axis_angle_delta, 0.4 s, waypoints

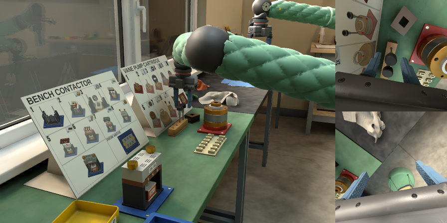R 756 -248 280, 0 1 -100, -32 -95 0, 110. L 857 208 100, 0 0 -100, -95 -30 0, 46. Camera 51 1210 474, 63 -71 -30, -75 -66 -1

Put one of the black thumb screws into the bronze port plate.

right position: 0.0 0.0 0.0
left position: 0.0 0.0 0.0; gripper: 0.6
